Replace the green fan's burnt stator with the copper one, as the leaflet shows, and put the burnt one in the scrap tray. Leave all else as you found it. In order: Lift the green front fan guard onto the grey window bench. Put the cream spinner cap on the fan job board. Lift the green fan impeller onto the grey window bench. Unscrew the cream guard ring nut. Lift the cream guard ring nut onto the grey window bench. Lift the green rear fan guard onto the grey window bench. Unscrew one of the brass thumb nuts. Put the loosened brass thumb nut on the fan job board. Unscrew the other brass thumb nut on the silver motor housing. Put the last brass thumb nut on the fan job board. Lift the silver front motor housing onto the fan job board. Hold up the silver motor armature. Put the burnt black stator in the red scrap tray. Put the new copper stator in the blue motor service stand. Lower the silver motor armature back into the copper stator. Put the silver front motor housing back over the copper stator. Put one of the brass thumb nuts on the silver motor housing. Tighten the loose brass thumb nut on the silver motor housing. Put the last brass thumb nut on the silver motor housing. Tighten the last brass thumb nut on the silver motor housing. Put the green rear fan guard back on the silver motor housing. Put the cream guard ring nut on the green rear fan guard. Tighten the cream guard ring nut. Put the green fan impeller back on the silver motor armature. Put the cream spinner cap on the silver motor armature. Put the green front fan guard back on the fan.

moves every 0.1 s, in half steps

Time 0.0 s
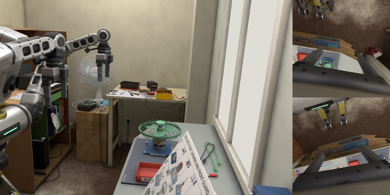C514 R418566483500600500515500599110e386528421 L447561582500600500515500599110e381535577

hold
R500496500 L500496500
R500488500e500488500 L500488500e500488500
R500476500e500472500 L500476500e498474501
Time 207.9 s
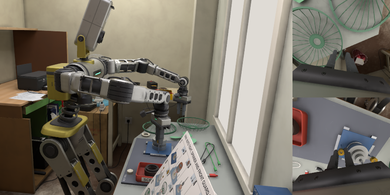C514 R520625534500600500461500592019e479552477 L562628654500600500428500570028e495553672

R502498499500570500500
R500498500500602500500
R500498500500618500500e501494502 Le501500502
R500498500500622500500
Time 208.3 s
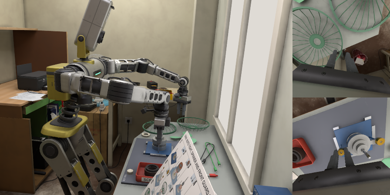C514 R520625533500600500527500596019e479552477 L562628654500600500428500570028e495553672

R500498500500620500500
R500500500500620500500
R500500500500622500500
R500500500500622500500e500496500
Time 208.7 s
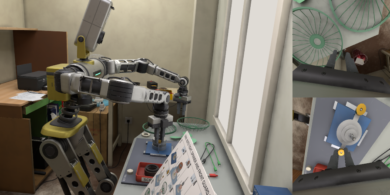C514 R520625533500600500592500539019e479552477 L562628654500600500428500570028e495553672

R500500500500620500500
R500500500500620500500
R500500500500622500500
R502500499500622500500e501494502 Le501500502
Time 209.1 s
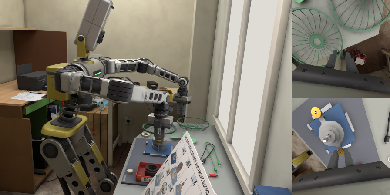C514 R520625533500600500588500453019e479552477 L562628654500600500428500570028e495553672

R502500499500620500500
R502500499500620500500
R502500499500622500500
R502500499500622500500
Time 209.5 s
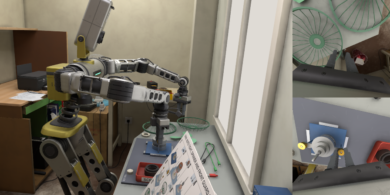C514 R520625533500600500519500402019e479551477 L562628654500600500428500570028e495553672

R502500499500622500500e500496500
R502500499500622500500 Le500504500
R502500499500622500500
R502500499500620500500e499498498
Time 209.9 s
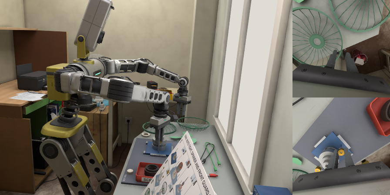C514 R520625534500600500435500424019e479552477 L562628654500600500428500570028e495553672

R502500499500620500500
R502500499500622500500
R502500499500622500500e499496498
R502500499500612500500
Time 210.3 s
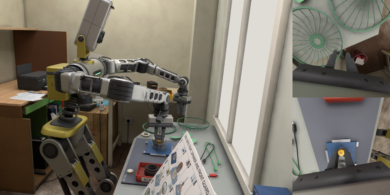C514 R520625534500600500400500503019e479551477 L562628654500600500428500570028e495553672

R502500499500572500500
hold
hold
R502500499500500500500
hold
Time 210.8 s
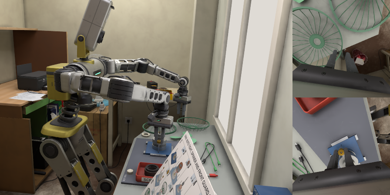C514 R520625534500600500406500534019e479551478 L562628654500600500428500570028e495553672

R502500499500496500510
R502500499500484500500
R502500499500464500500
R499500498500428500500
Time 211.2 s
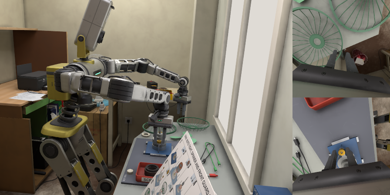C514 R521625533500600500401500516029e479551477 L562628654500600500428500570028e495553672

R497500500500396500500
R498500501500382500500
R500500500500380500500e503496503 Le501500502
R500500500500380500500
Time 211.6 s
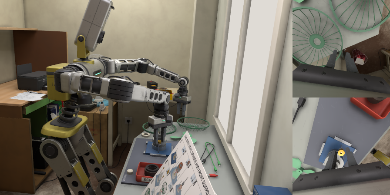C514 R520625533500600500424500435029e479551477 L562628654500600500428500570028e495553672

R500500500500380500500
R500500500500378500500
R500500500500378500500
R500500500500380500500
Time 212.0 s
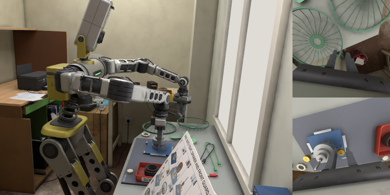C514 R520625533500600500503500400029e479552477 L562628654500600500428500570028e495553672

R500500500500380500500e499498498
R500500500500380500500
R500500500500378500500
R500500500500378500500
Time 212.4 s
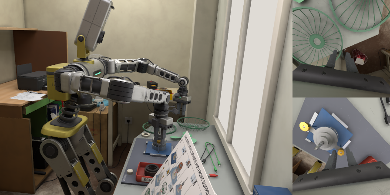C514 R520625533500600500580500439029e479552477 L562628654500600500428500570028e495553672

R500500500500380500500
R500500500500380500500e500496500 Le501500502
R500500500500380500500
R501500502500378500500
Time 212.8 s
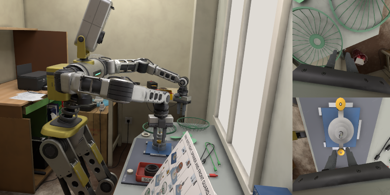C514 R520625533500600500597500524029e479551477 L562628654500600500428500570028e495553672

R500500500501378502500
R500500500501380502500
R500500500500380500500e500498500
R500500500499380498500 Le499506498
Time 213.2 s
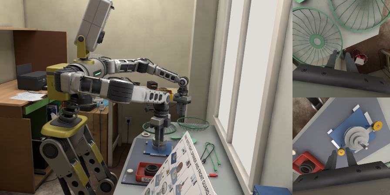C514 R520625533500600500543500590029e479552477 L562628654500600500428500570028e495553672

R500500500500378500500
R500500500500378500500
R500500500500388500500e500496500
R500500500500430500500
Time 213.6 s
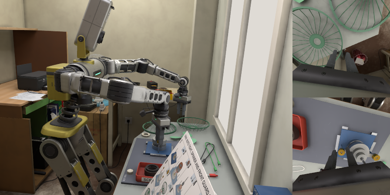C514 R520625533500600500462500593029e479552477 L562628654500600500428500570028e495553672

R500500500500474500500
hold
hold
R500500500500516500485
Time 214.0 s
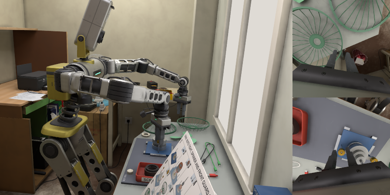C514 R520625533500600500459500591029e479552477 L562628654500600500428500570028e495553672

R500498500500536500500
R502500499498572501500
R502500499498604501500
R502500499500618500500e501494502 Le501500502
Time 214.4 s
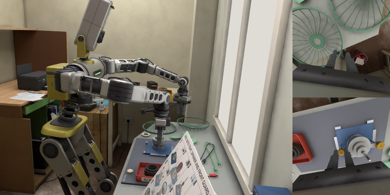C514 R520625534500600500517500599019e479552477 L562628654500600500428500570028e495553672

R502500499499620498500
R500500500499620498500
R500500500500620500500
R500500500500622500500
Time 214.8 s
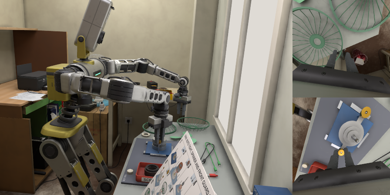C514 R520625533500600500587500549019e479552477 L562628654500600500428500570028e495553672

R502500499500622500500
R502500499500620500500
R502500499500620500500e500496500
R502500499500622500500
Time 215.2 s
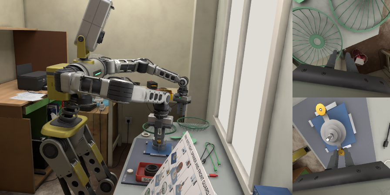C514 R520625533500600500593500463019e479552477 L562628654500600500428500570028e495553672

R502500499500622500500
R502500499500620500500
R502500499500620500500e501494502 Le501500502
R502500499500622500500
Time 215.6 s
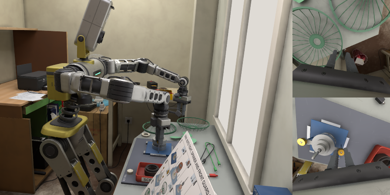C514 R520625533500600500530500405019e479552477 L562628654500600500428500570028e495553672

R502500499500622500500
R502500499500620500500
R502500499500620500500
R502500499500622500500e500496500
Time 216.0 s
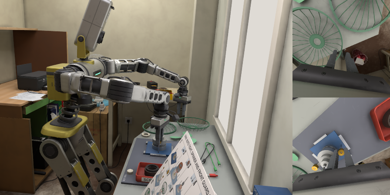C514 R520625534500600500444500417019e479552477 L562628654500600500428500570028e495553672

R502500499498622501500 Le500504500
R502500499498620501500
R502500499500620500500e500498500
R502500499500622500500
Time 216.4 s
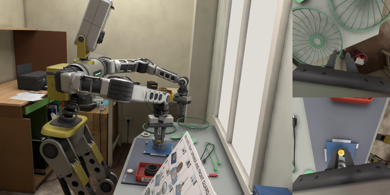C514 R520625534500600500400500491019e479551477 L562628655500600500428500570028e495553672

R502500499500614500500
R502500499500572500500
hold
R502500499500504500500
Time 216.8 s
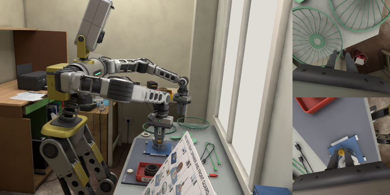C514 R520625534500600500406500534019e479551477 L562628654500600500428500570028e495553672

hold
R502500499500496500510
R502500499500484500509
R500500500500464500500
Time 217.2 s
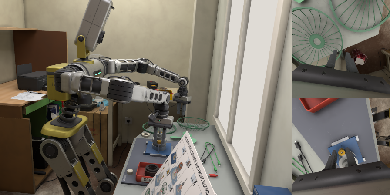C514 R521625533500600500404500527028e479551477 L562628654500600500428500570028e495553672

R498500501500428500500e501494502 Le501500502
R498500501500396500500
R500500500500382500500
R500500500500380500500
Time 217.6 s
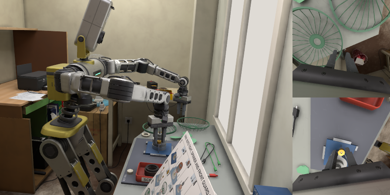C514 R520625533500600500411500454028e479551477 L562628654500600500428500570028e495553672

R500500500500380500500
R500500500500380500500
R500500500500380500500e499498498
R500500500500378500500
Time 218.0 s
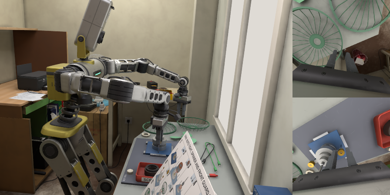C514 R520625533500600500480500402028e479552477 L562628654500600500428500570028e495553672

R500500500500378500500
R500502500500380500500
R500500500500380500500e499498498
R500500500500380500500
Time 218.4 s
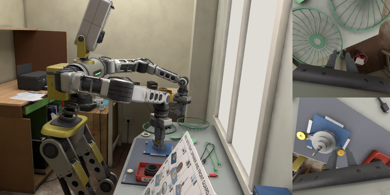C514 R520625533500600500564500423028e479552478 L562628654500600500428500570028e495553672

R500500500500378500500
R500500500500378500500
R500498500500380500500
R500500500500380500500e498496501
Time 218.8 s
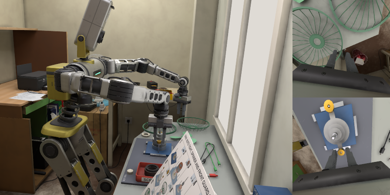C514 R520625533500600500600500502028e479552477 L562628654500600500428500570028e495553672

R500500500501380502500
R500500500501378502500
R500500500500378500500
R500500500500380500500
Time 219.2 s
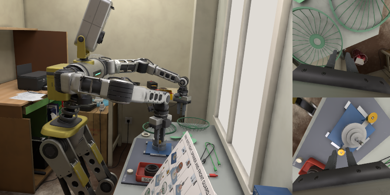C514 R520625533500600500561500579028e479552477 L562628654500600500428500570028e495553672

R500500500500380500500e499498498
R500500500500380500500
R500500500500378500500
R500500500500386500500
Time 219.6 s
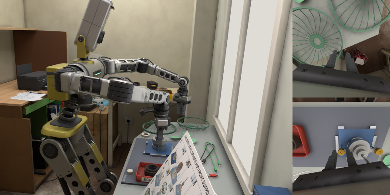C514 R520625533500600500477500597028e479552477 L562628654500600500428500570028e495553672

R500500500500430500500
R500500500500474500500
hold
hold
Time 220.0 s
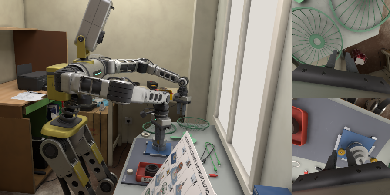C514 R520625533500600500457500590028e479552477 L562628654500600500428500570028e495553672

R500500500500516500486
R500500500500538500500e501492504
R500500500500572500500
R499500498500602500500
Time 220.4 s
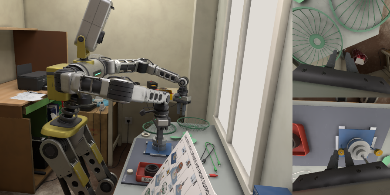C514 R520625534500600500494500600019e479552477 L562628654500600500428500570028e495553672

R499500498500618500500
R500500500500622500500
R500500500500622500500
R500500500500620500500e500498500
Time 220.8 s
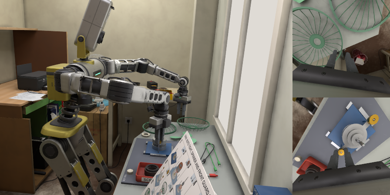C514 R520625533500600500574500567019e479552477 L562628654500600500428500570028e495553672

R500500500500620500500
R500500500500620500500
R500500500500622500500e501496502 Le501500502
R500500500500622500500
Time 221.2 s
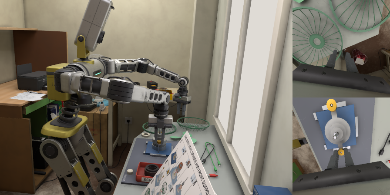C514 R520625533500600500599500484019e479552477 L562628654500600500428500570028e495553672

R500500500500620500500
R502500499500620500500
R502500499500622500500e499498498
R502500499500622500500
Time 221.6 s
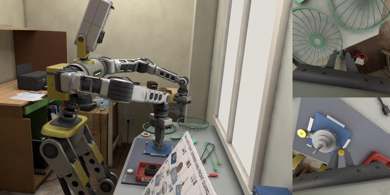C514 R520625533500600500550500413019e479552477 L562628654500600500428500570028e495553672

R502500499500622500500
R502500499500622500500e499498498
R502500499500620500500 Le497506500
R502500499500620500500e500496500
